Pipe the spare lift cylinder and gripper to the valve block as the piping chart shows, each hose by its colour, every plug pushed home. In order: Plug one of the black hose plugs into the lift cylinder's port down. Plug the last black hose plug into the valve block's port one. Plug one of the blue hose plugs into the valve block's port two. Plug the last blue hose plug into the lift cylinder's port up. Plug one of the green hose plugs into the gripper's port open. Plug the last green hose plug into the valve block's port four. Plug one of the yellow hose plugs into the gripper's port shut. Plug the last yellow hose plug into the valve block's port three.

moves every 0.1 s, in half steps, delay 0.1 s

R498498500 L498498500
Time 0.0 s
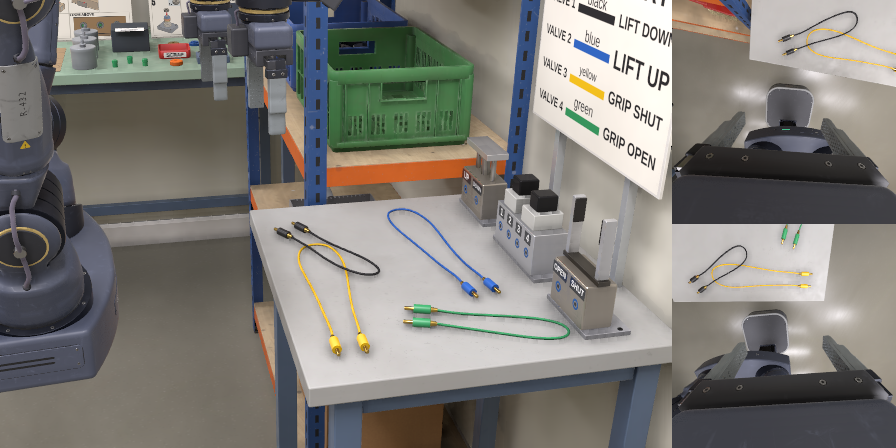C524 R477582528500600500530500405110e413531484 L450593601500600500530500405110e377529629

B503498499
B511491497
B522483494
B532474491
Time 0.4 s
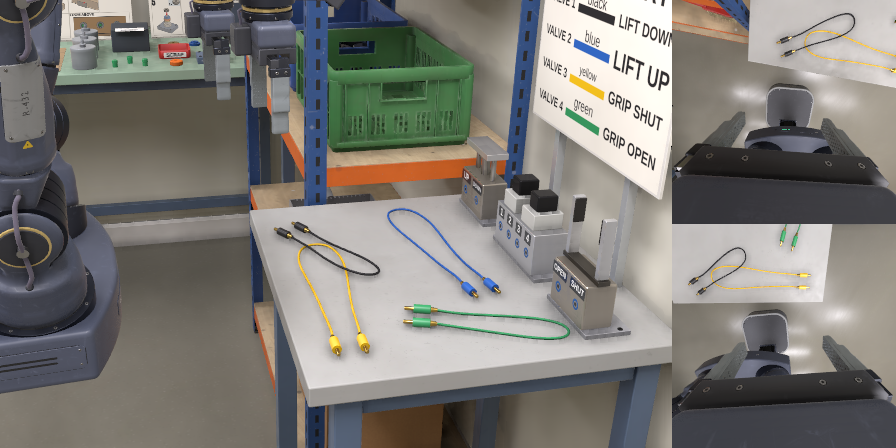C524 R479582527500600500530500404110e415531483 L452593600500600500530500405110e379529628

B540468489
B546463488
B549460487
B549460486
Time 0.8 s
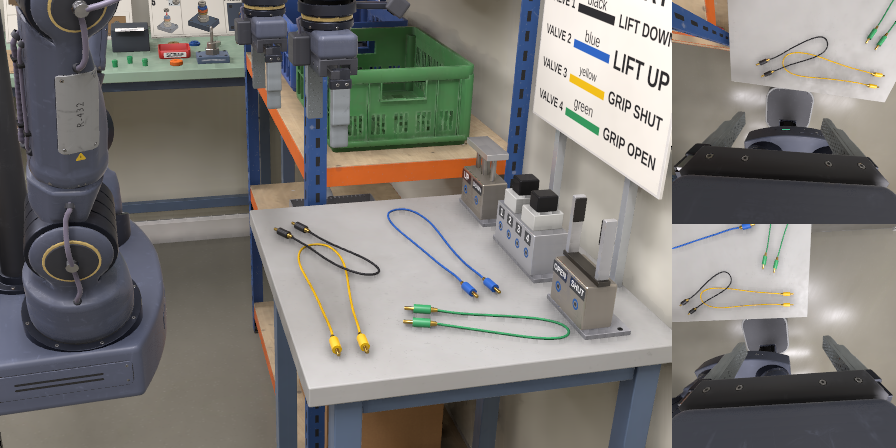C524 R500582515500600500526500404110e431531474 L475593588500600500527500404110e401529621

B546463487
B541466488
B535472490
B525480493
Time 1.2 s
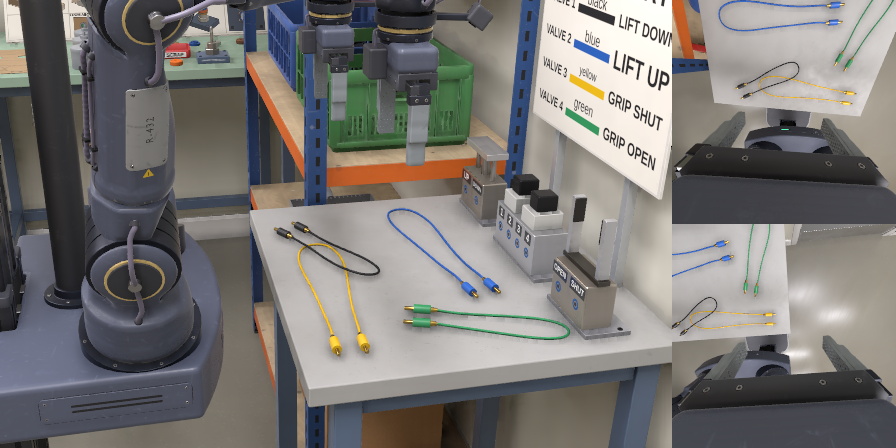C524 R521582500500600500523500403110e451531462 L499593575499600500523500403110e426529610

B515488496
hold
hold
L496500503
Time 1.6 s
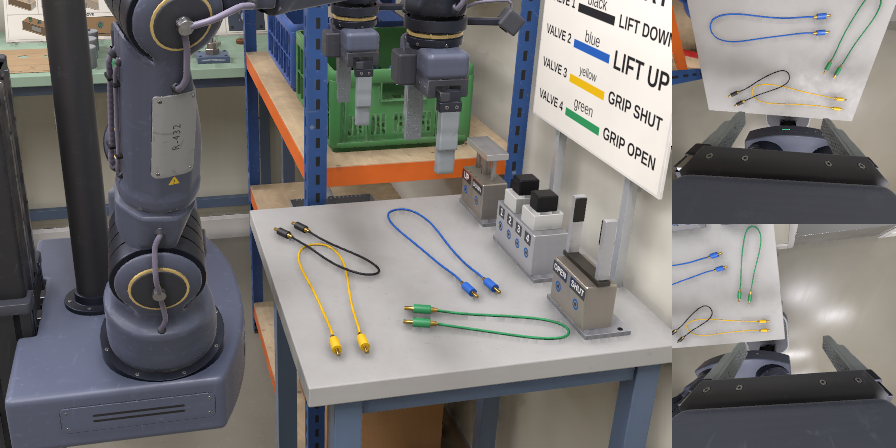C524 R527582496500600500522500402110e458530458 L506593571499600500522500402110e435529606

hold
hold
hold
hold
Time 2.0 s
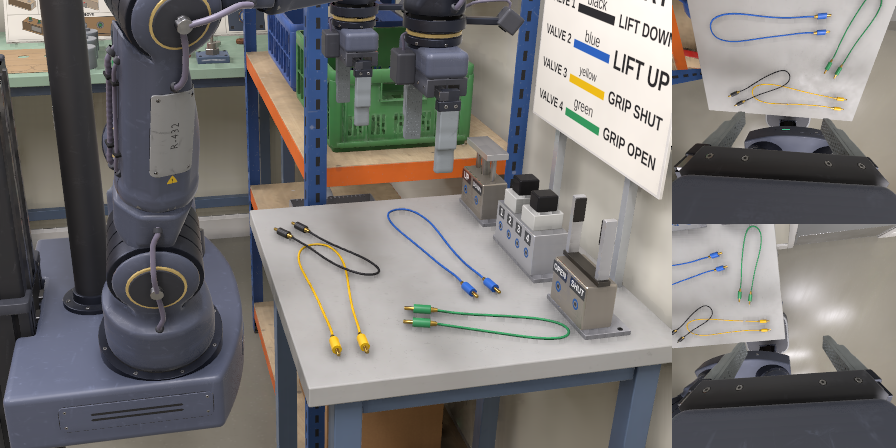C524 R527582497500600500522500402110e459531458 L506593571499600500522500402110e436529606

R488498486500504500500 L495508507500490498493
R477500467500510500500 L492520515499476496473
R459498439500518500500 L484536530501458494500
R444498419500526500500 L479548541505444491460
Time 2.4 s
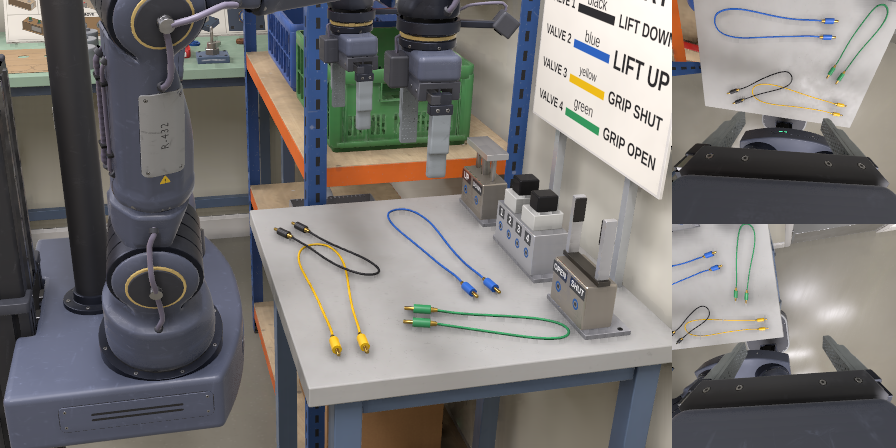C524 R524582492500600500517500401110e455530457 L505596574501600500533500406105e434529607

R436498404500530500500 L477558550507432489464
R433498396500532500500 L475562554509426489460
R433498394498532500500 L475564556509424491471
R431498394498532500500 L475564556509424493474
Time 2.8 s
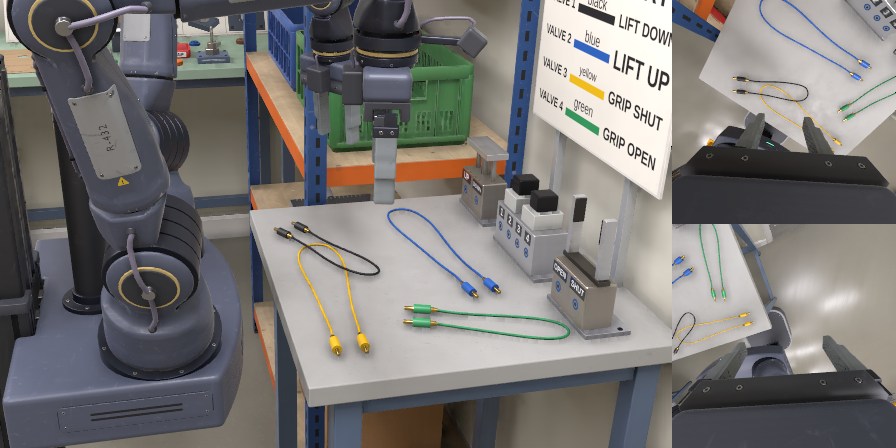C524 R511582471500600501495501400110e437531456 L500609584507599508575500434048e427529609

R433500396500532500500 L473564554511426494500
R433500394500532500500 L471564556513424494500
R436498400498530500500 L471564554514426496500
R441498407498528502500 L469564555512424498500
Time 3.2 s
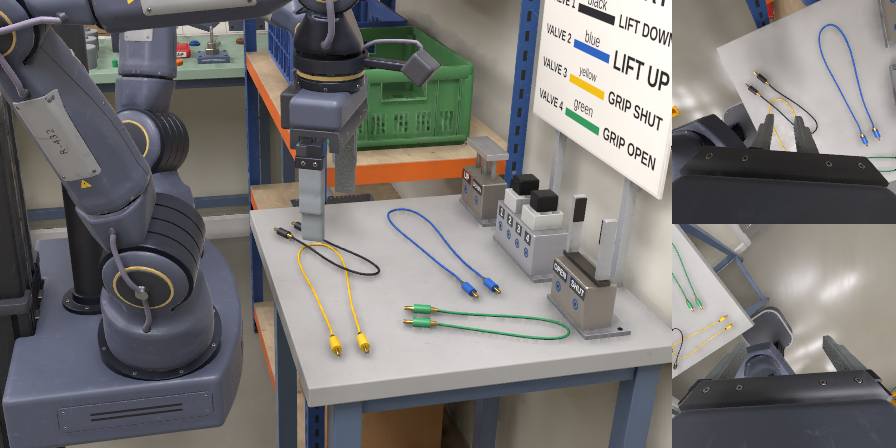C524 R497582449501600501472501404110e421533459 L495622596504598519598500483029e427529609

R456498429498522502500 L469562555512424500500
R471498451498514500500 L469564555512424502500
R487500478498506500500 L471564550513428504500
R495500495 L472564546511434505500
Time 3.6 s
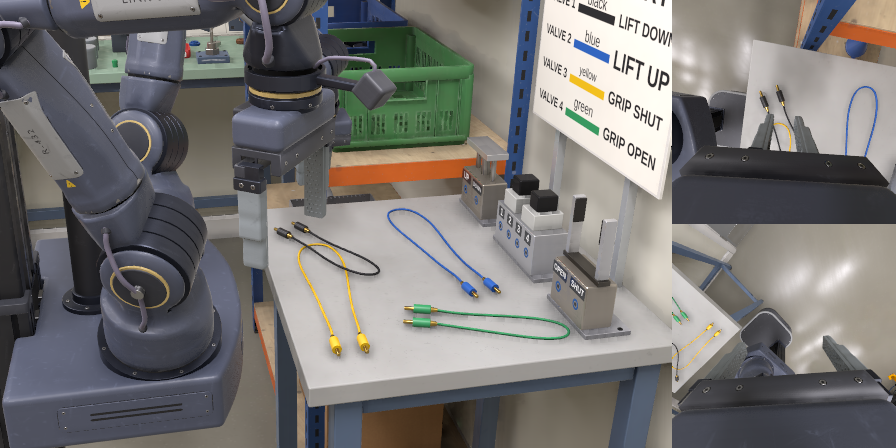C524 R489582436500600500459501409110e416534462 L488636607490596526593500537029e435530608

L479562535506450503500
L485558524505466503500
L491548511502482502500
L496532503502494500500
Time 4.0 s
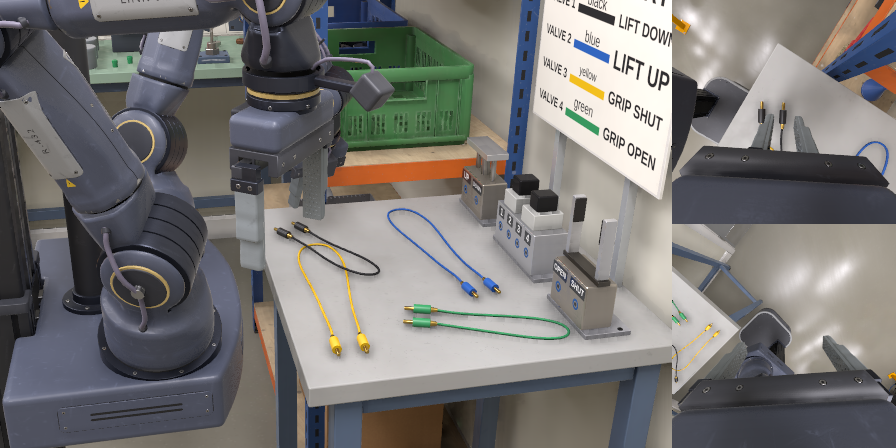C524 R489582436500600500459500409110e416534462 L484649614478594526576500565029e448532607

L498514500
hold
hold
hold
hold
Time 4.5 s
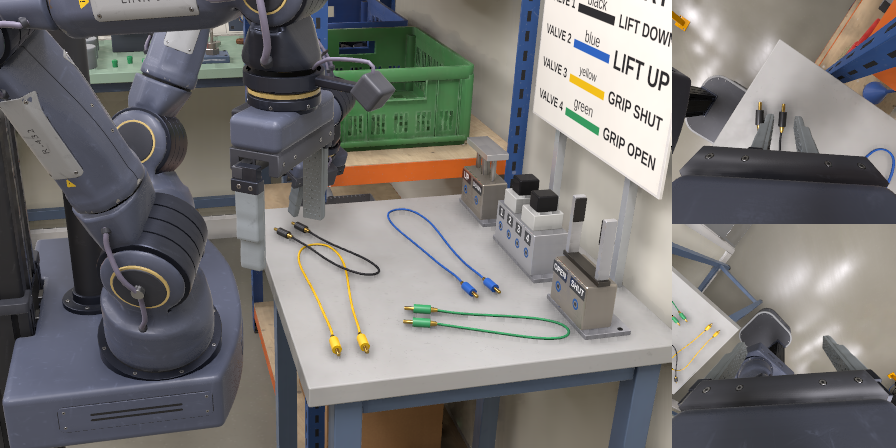C524 R489582436500600500459500409110e416534462 L484652614478594526575500566029e452533606

hold
hold
R498498500 L498500500
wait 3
L498510500
L498524498500498500500
R498498500 L498534498
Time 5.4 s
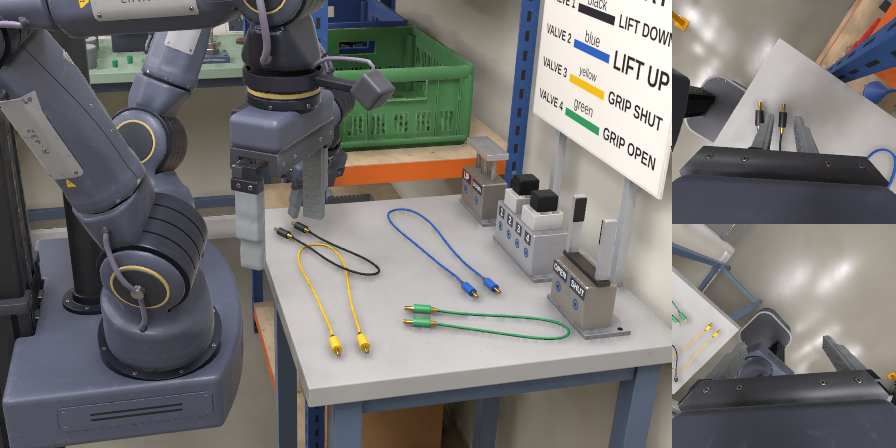C524 R489582436500600500459500409110e416534462 L484654614478594526575500566029e453534606

L498538500
L498530500
L498518500
hold
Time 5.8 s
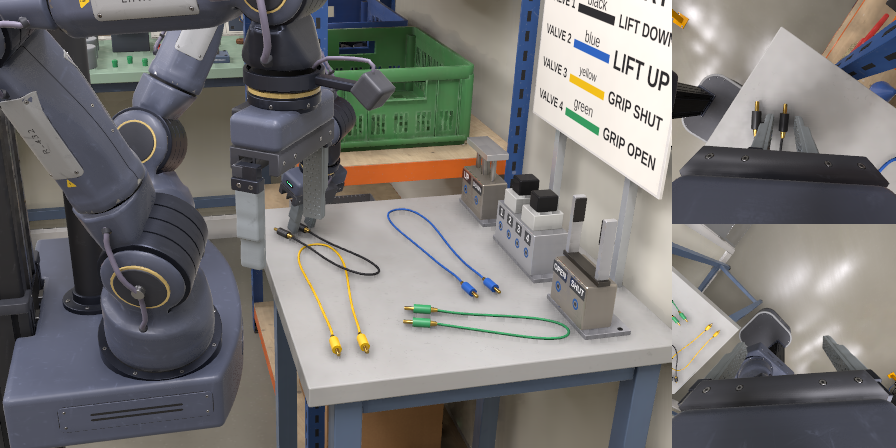C524 R489582436500600500459500409110e416534462 L484661614477594526575500566029e460536605

hold
L498502500500500500472
hold
hold
hold
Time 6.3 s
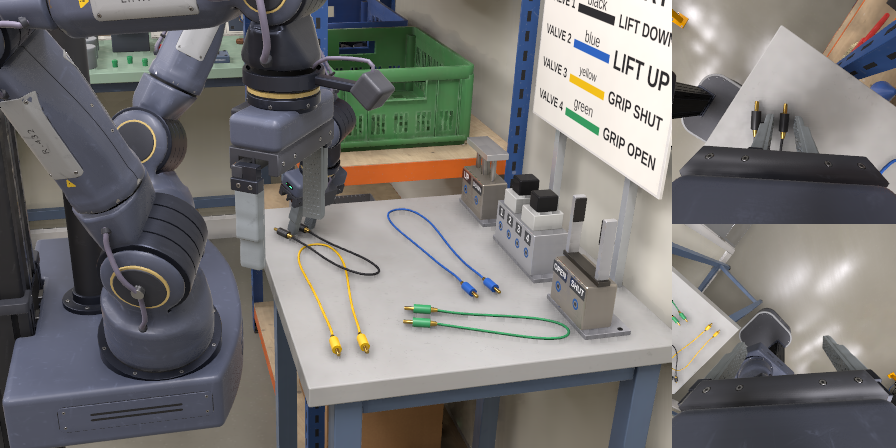C524 R489582436500600500459500409110e416534462 L484661614477594526575500566028e461537605

hold
hold
hold
hold
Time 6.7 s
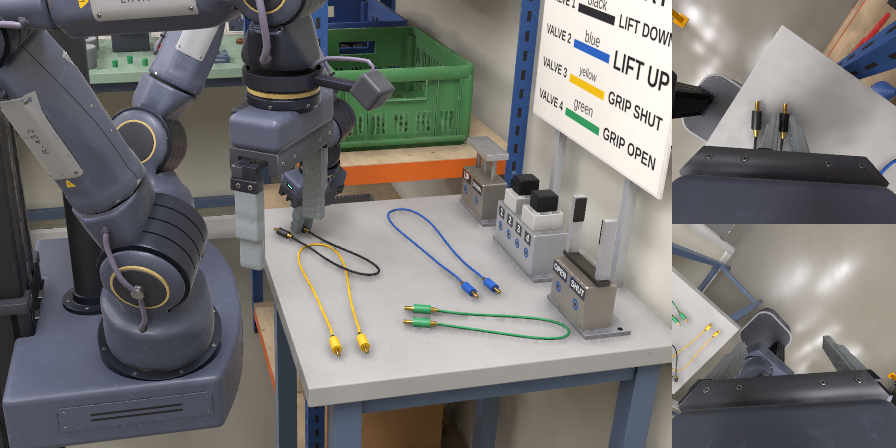C524 R488582436500600500459500409110e416534462 L484661614477594526575500566013e461537605

hold
L498490502
L500474502
L502452502500504500500
L506438503500508500500
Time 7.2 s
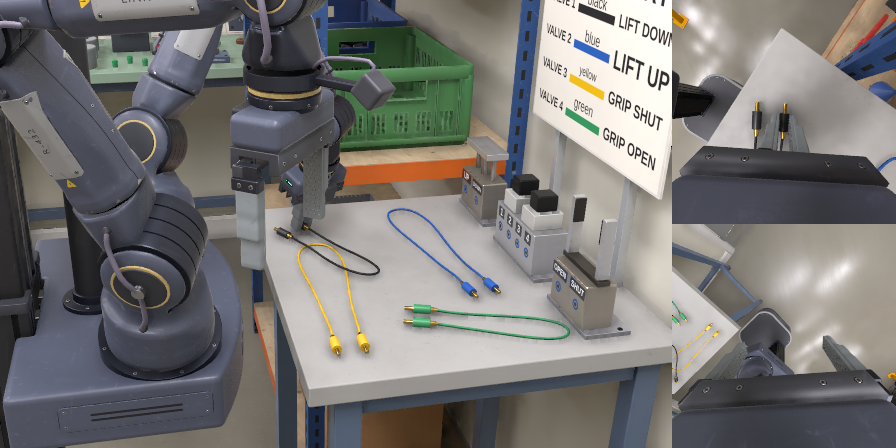C524 R489582436500600500459500409110e416534462 L484659614477594526575500566013e459536605

L523438507500522500500
L544452510500540500500
R498500500 L565468515500558500500
L579480519500568500500
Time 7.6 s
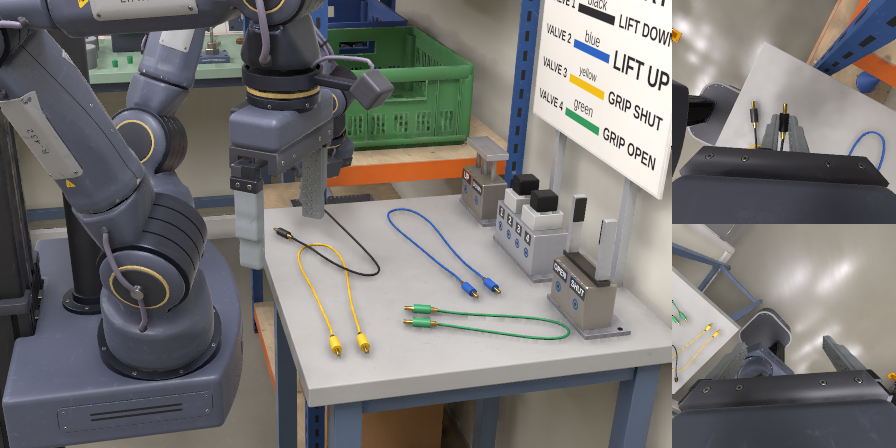C524 R488582436500600500459500409110e416534462 L491646615483594530587500549013e449532606

L588484520500576500500
L587486518502576500500
L587486516502576498500
L587490516500576498500
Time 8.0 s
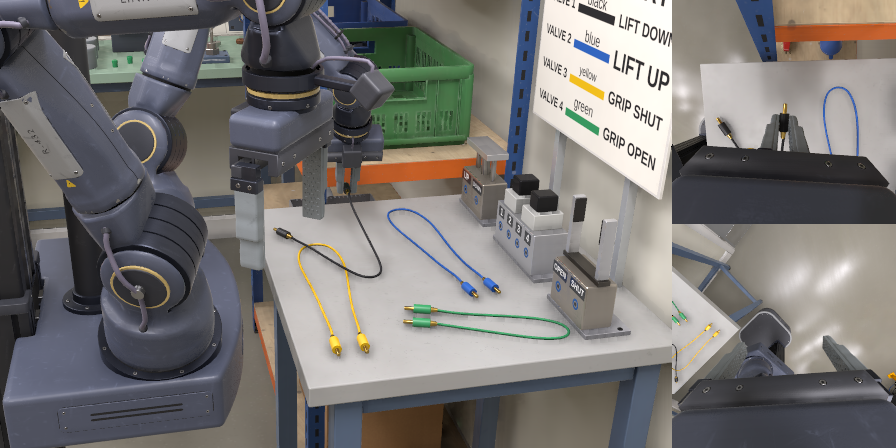C524 R488582436500600500459500409110e416534462 L507643619498594534600501503013e452534607

L585496517500576498500
L587502516500578498500
L585506513500576498500
L585510513500576500500
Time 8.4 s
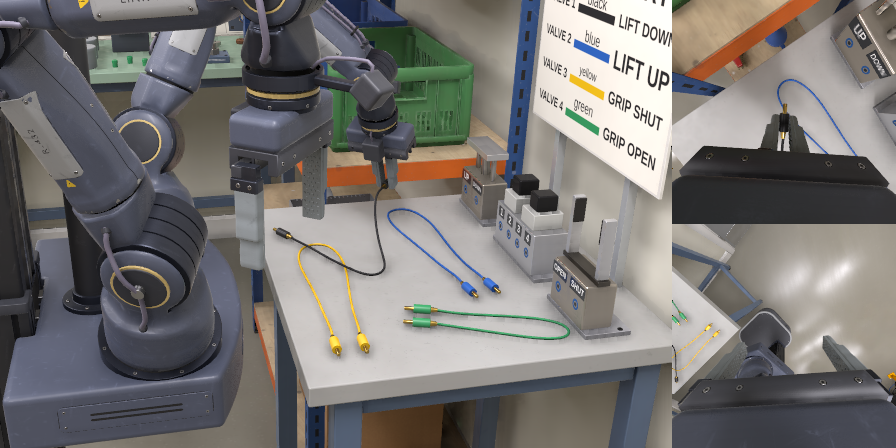C524 R488582436500600500459500409110e416534462 L526642622517594529587500450013e456537611

L586510512502578500500
L583512513502574498500e530544554
L572514510500564498500
L560520510500550498500
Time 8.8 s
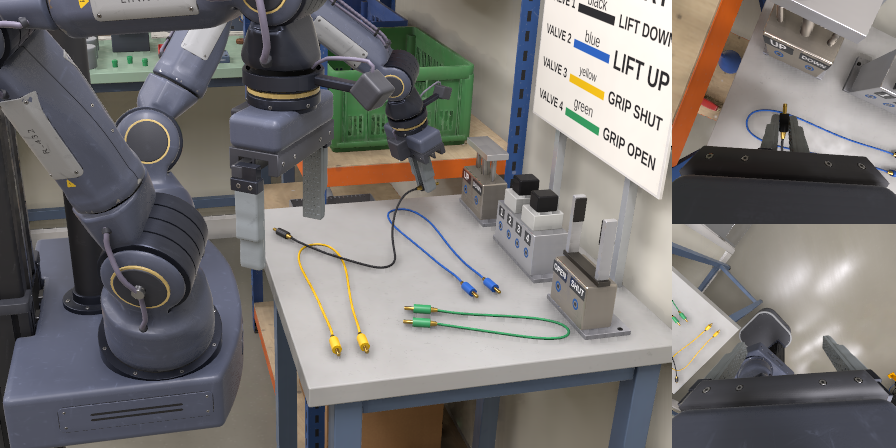C524 R489582436500600500459500409110e416534462 L544645625530594517547501412013e463544620

L545526506500532498500
L531530504500516500500
L519524503500506500500
L508514503
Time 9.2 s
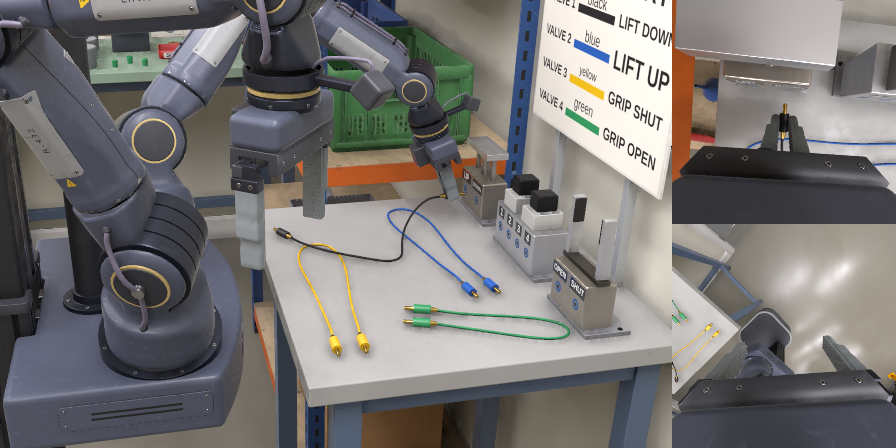C524 R489582436500600500459500409110e416534462 L555650626533594508523500403013e469553627

L502506502
hold
hold
hold
hold
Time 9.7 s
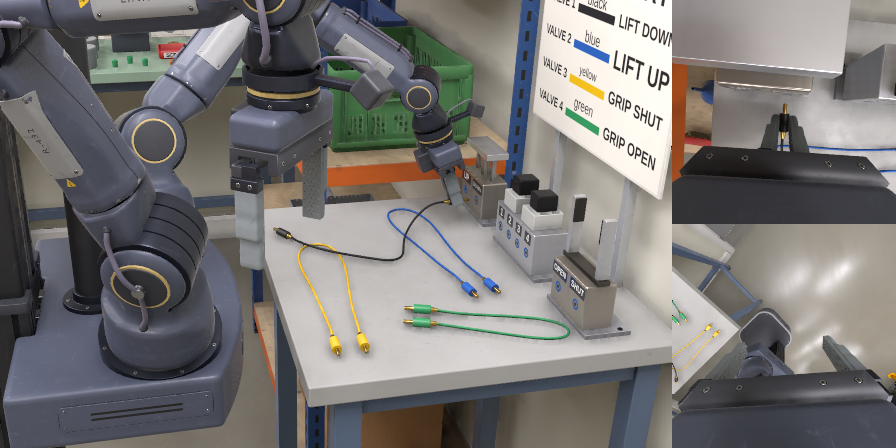C524 R488582436500600500459500409110e416534462 L556653627533594508523500403013e471554627

hold
hold
L496498499
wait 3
L502498500
L504500497
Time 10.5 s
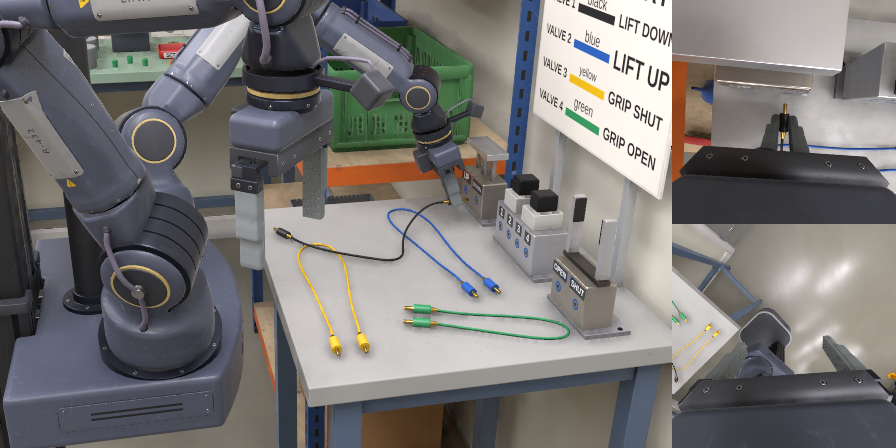C524 R488582436500600500459500409110e416534462 L556653627533594508523500403013e471554627

L508500497
L510500501
L512498502
L513498504
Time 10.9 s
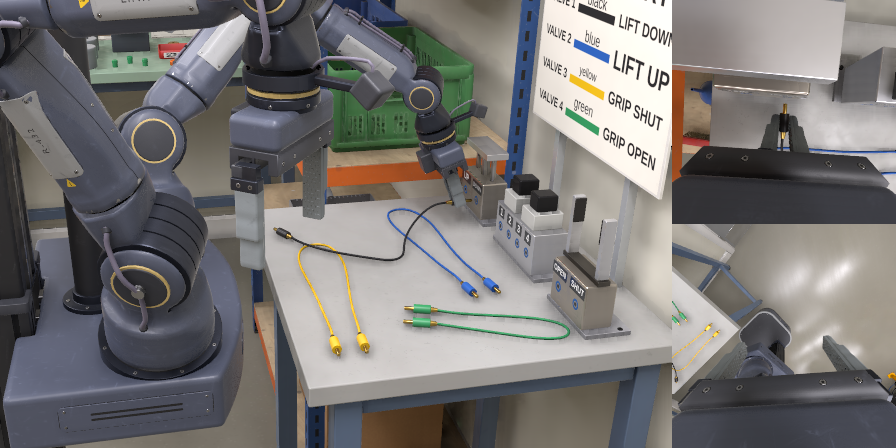C524 R488582436500600500459500409110e416534462 L558653626533594508522500403013e472555627

L515498504
L515498504
L517498504
L519498505
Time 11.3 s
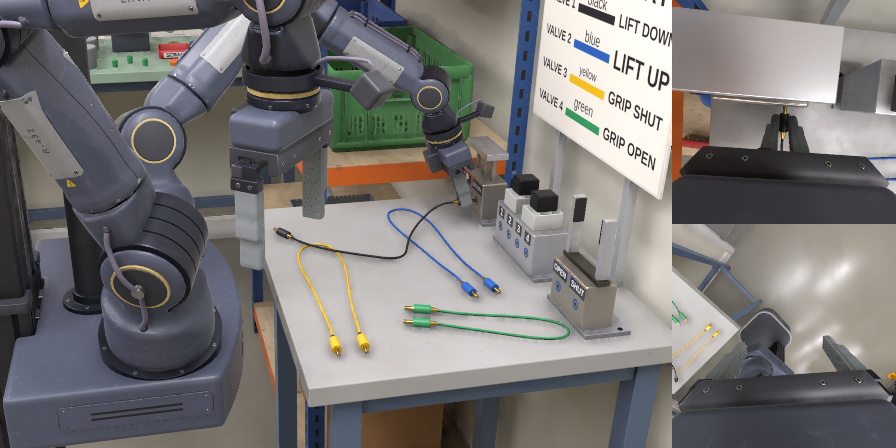C524 R488582436500600500459500409110e416534462 L560653627533594507523500403013e474557627

L519498505
L519498505
hold
L510498503
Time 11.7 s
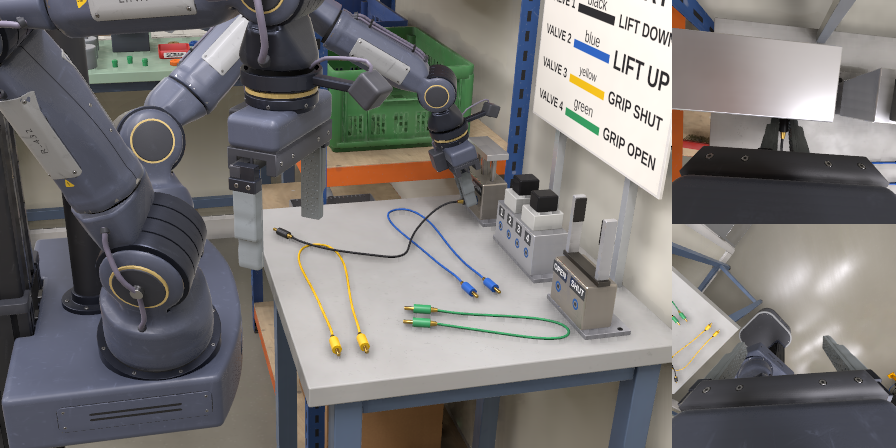C524 R488582436500600500459500409110e416534462 L563653628532594507523500403013e476559627

hold
hold
L502498502
L496498501
L496498499
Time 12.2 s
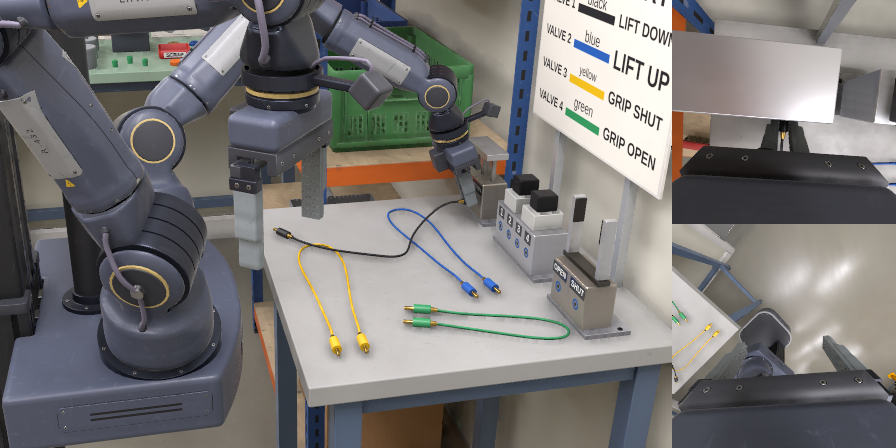C524 R489582436500600500459500409110e416534462 L563653628533594507522500403013e476559627

L496498499
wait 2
L496498499500500500514
L496498499500500500513
hold
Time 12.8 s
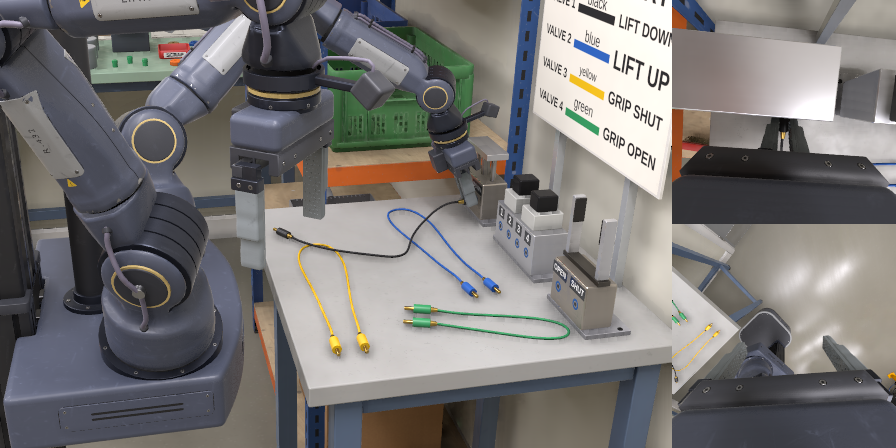C524 R489582436500600500459500409110e416534462 L563653628533594508523500403013e475558626

hold
hold
hold
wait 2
L494488501
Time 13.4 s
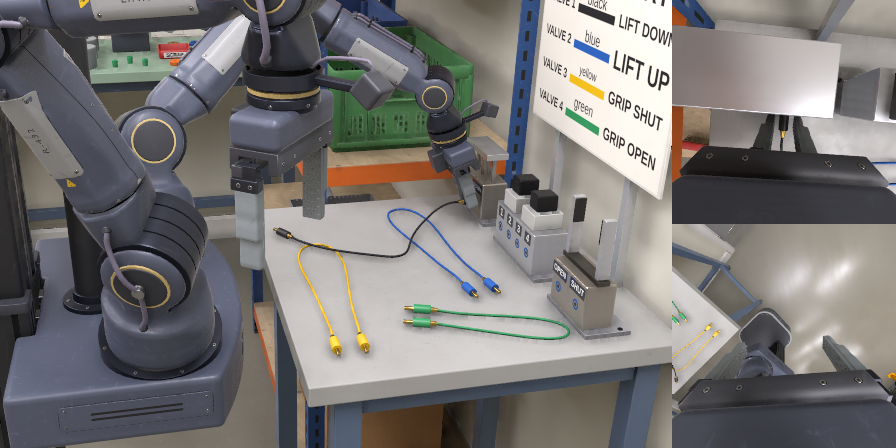C524 R488582436500600500459500409110e416534462 L562653628533594508523500403026e475558626

L490476497
L475464495500492500500
L456458492500480500500
L434462487500458500500
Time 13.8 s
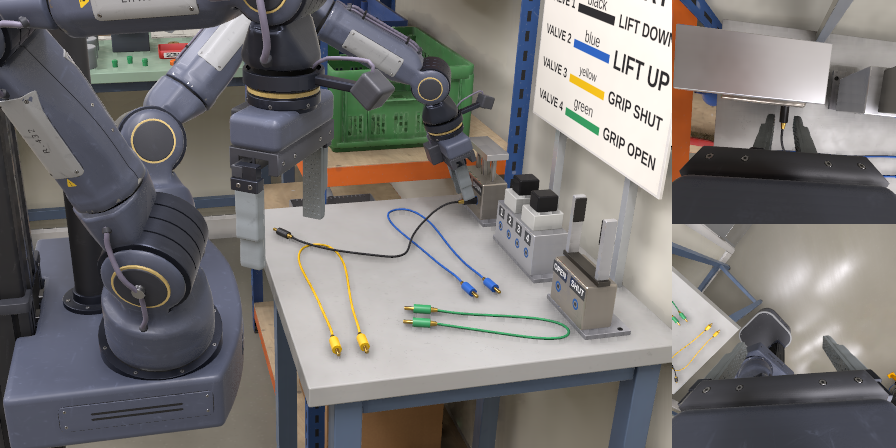C524 R489582436500600500459500409110e416534462 L559648627533594509526500404026e472555626

L415472481500442500500
L402480479500430500500
L396484480500424500503e455452454
L394486478498420500500
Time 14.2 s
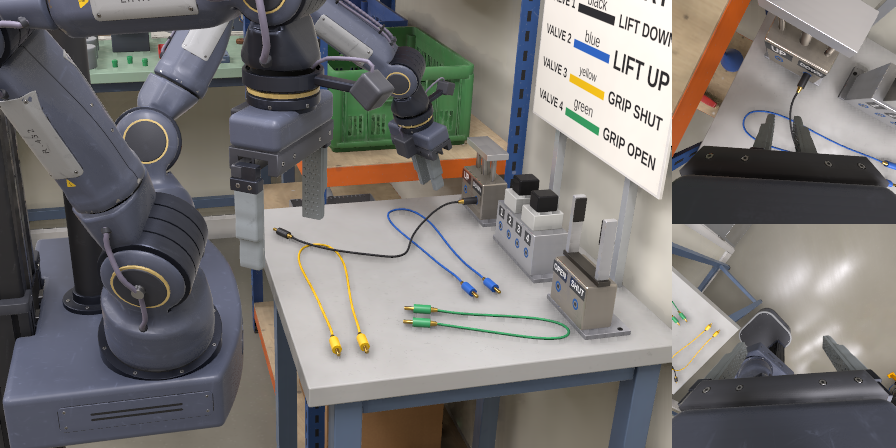C524 R488582436500600500459500409110e416534462 L541642623527594522564500423026e463543616

L390488479498418502500
L390492477500420502500
L390498475500420502503
L390504475500420502500
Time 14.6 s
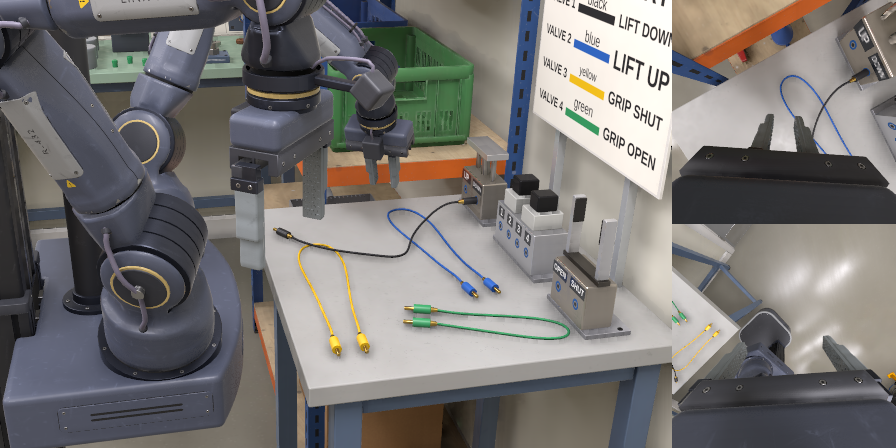C524 R488582436500600500459500409110e416534462 L519640618510594533596499471029e454535609

L392508475498422502500
L393510472498422500500
L391512473500422502500
L395516472500424502500
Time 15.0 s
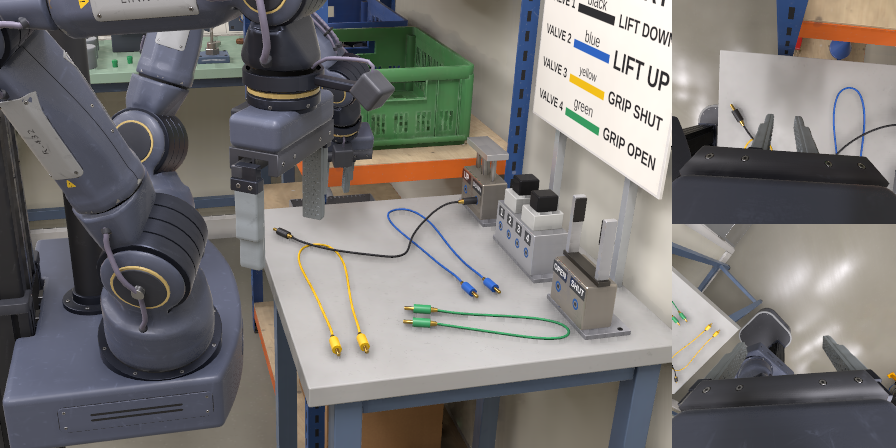C524 R488582436500600500459500409110e416534462 L494642612489594532594499534029e446531605

L403520473500428500500
L422528478498442500500
L449536485498462502500
L473536492500480502500
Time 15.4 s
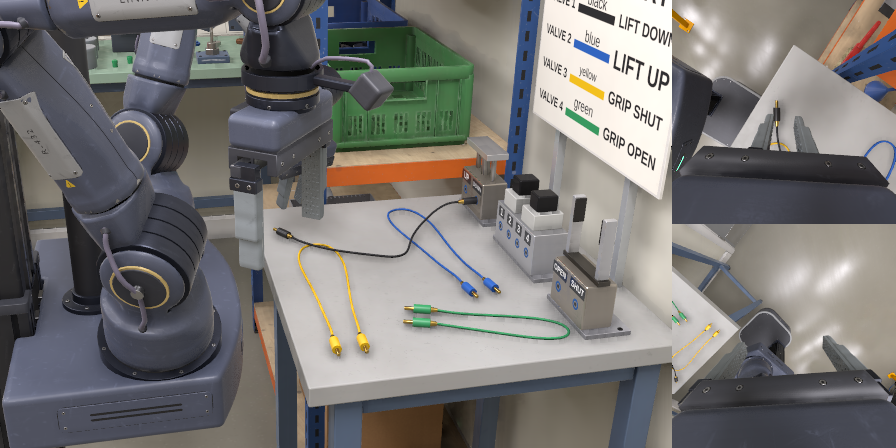C524 R488582436500600500459500409110e416534462 L479647608478594525574500568029e444531605

L490528497
L498514500
hold
hold
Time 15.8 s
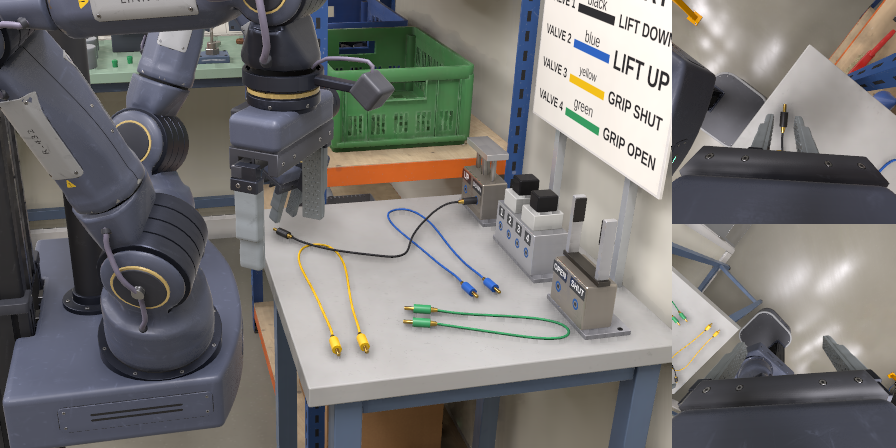C524 R488582436500600500459500409110e416534462 L476652607475594524570500571029e449532604

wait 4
L500500502
hold
hold
hold
L498512500
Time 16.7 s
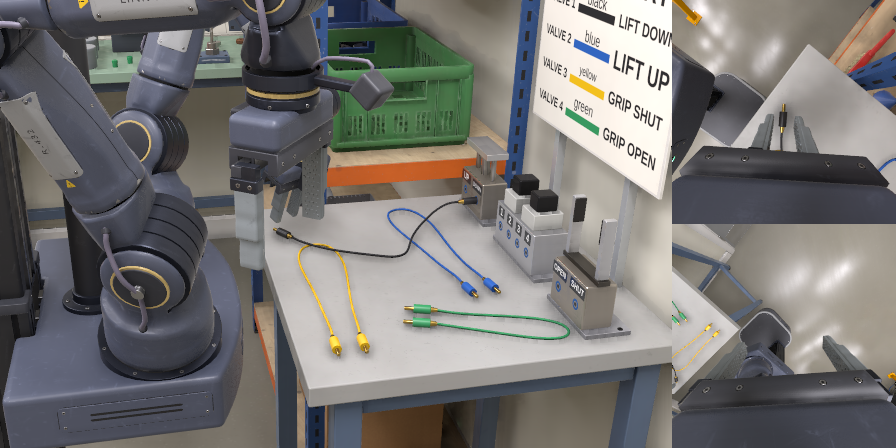C524 R488582436500600500459500409110e416534462 L477652607475594524570500571029e449532604

L498524500
L498534500498500500500
L500538500
L500530500
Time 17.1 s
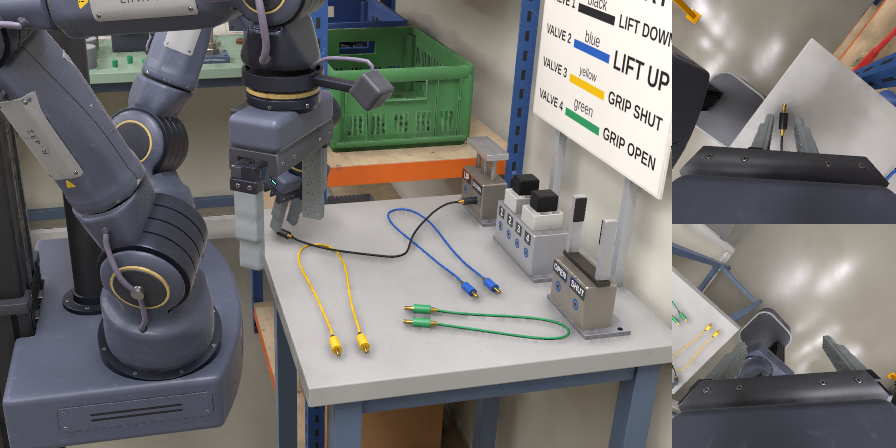C524 R488582436500600500459500409110e416534462 L477658607475594524570501571029e456534603

L500520500e521510503
L498508502e507504505
Le501500504
hold
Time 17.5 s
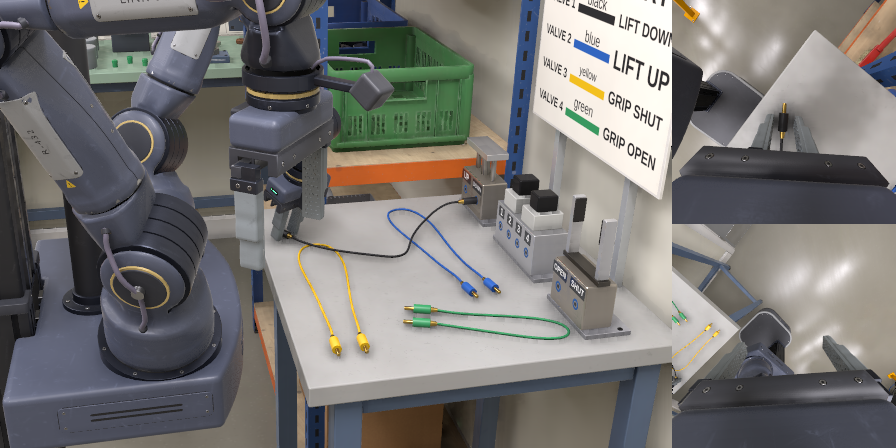C524 R488582436500600500459500409110e416534462 L477661607475594524570500571029e459535603

hold
L498502500500500500471
hold
hold
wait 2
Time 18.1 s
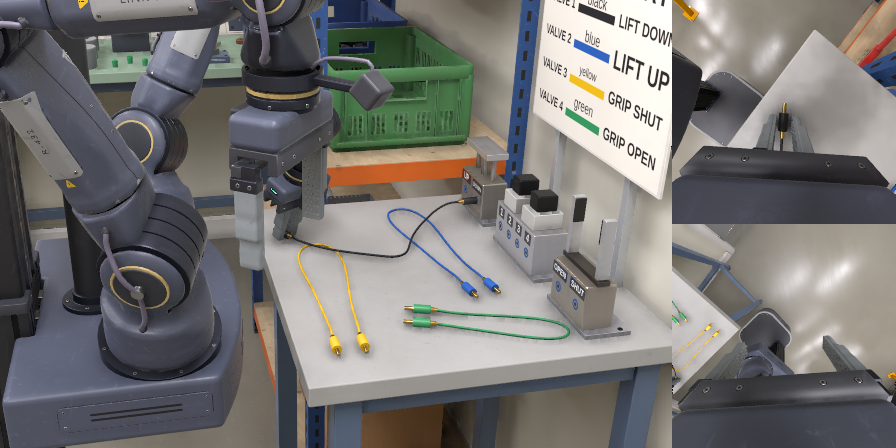C524 R488582436500600500459500409110e416534462 L477661607476594524570500571013e459535603

hold
hold
hold
L498488502
L500474502
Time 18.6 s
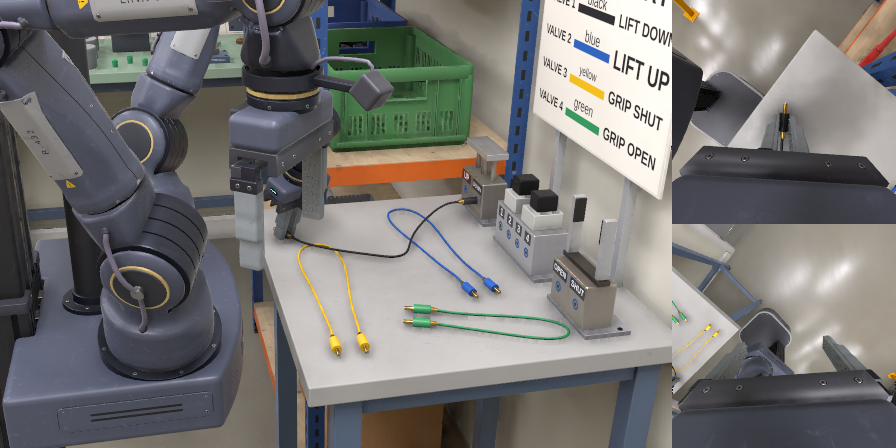C524 R488582436500600500459500409110e416534462 L477661607475594524570500571013e458535603

L502452502500502500500
L510436499500508500500
L530438498500524500500
L556452496500542500500
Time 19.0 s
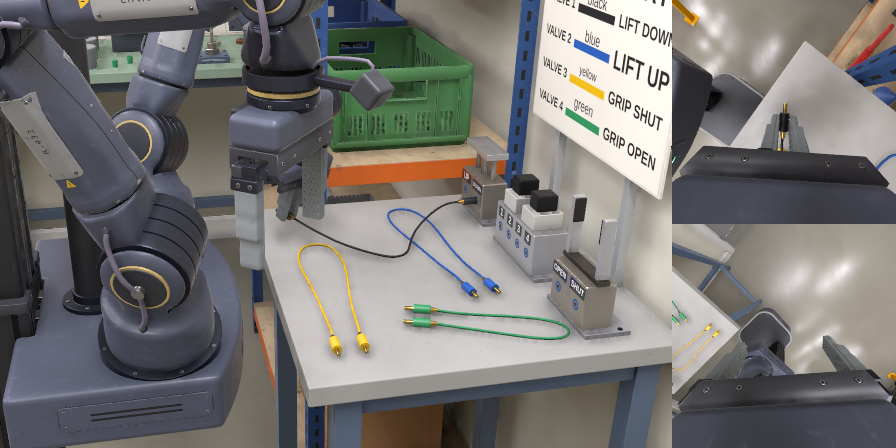C524 R488582436500600500459500409110e416534462 L479650607477594524573500568013e449532605

L580470495502560500500
L598480491502574500500
L604486490500578500500
L606484489500580498500
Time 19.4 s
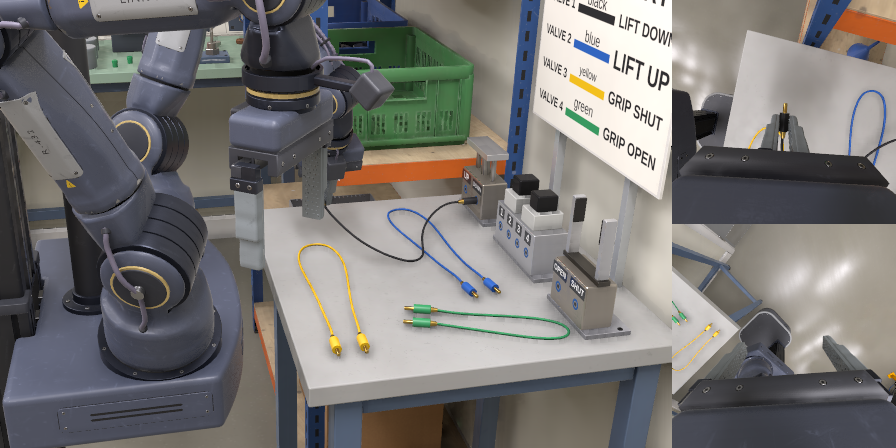C524 R488582436500600500459500409110e416534462 L499644605492594533597501522013e452532603

L606486489500580498500
L601490488500578498500
L603498488500578498500
L603502486500578498500
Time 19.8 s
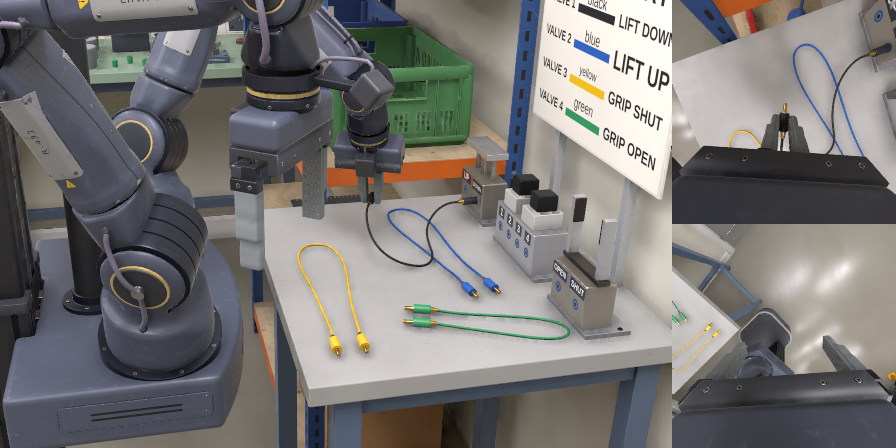C524 R488582436500600500459500409110e416534462 L518642603509594533596500473013e457534603

L605508484500580498500
L603510484500578498500
L603510484500580498500e547540534
L597510485500576498500e546544540
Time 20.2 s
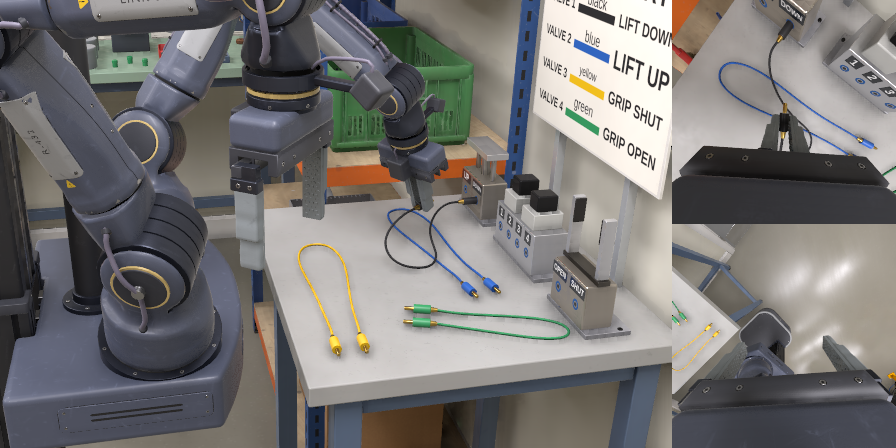C524 R488582436500600500459500409110e416534462 L541644600525594522566500425013e466540606

L589514488500566498500
L575520490500554498500
L554526495500536498500
L536530499500518498500
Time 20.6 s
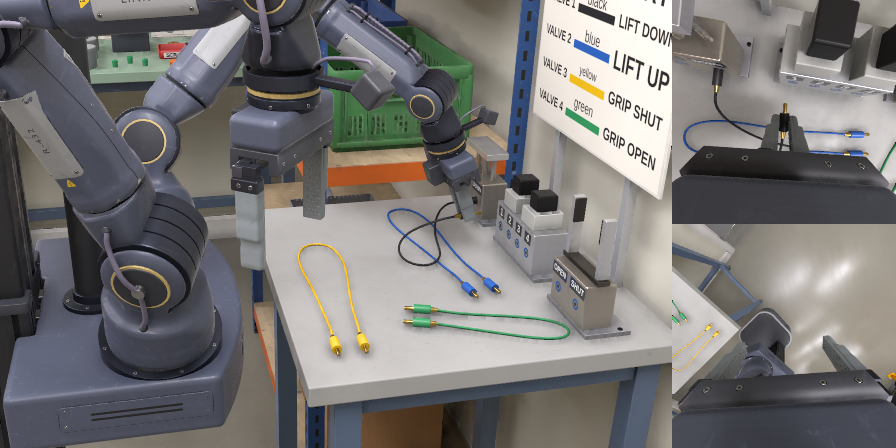C524 R489582436500600500459500409110e416534462 L559648597533594509526500403013e475549613

L518524502
L508518503
L503508504500500500500
L500500502
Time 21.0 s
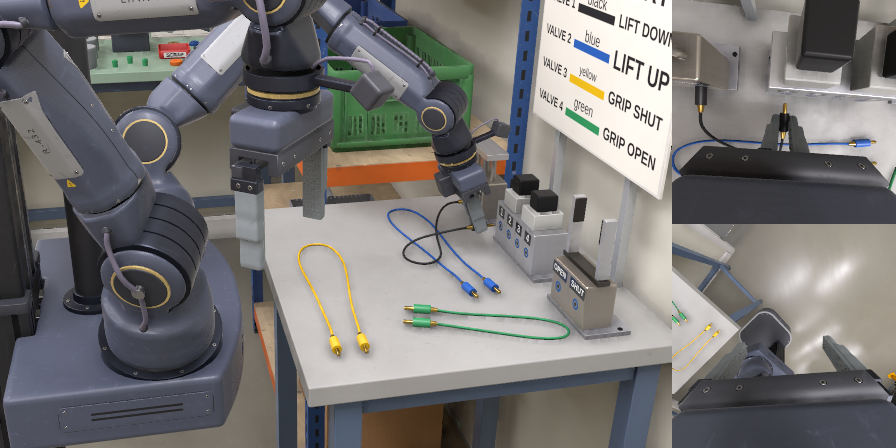C524 R488582436500600500459500409110e416534462 L563653598534594507522500403013e480554614

L498498500
hold
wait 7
L502500500
L506500501
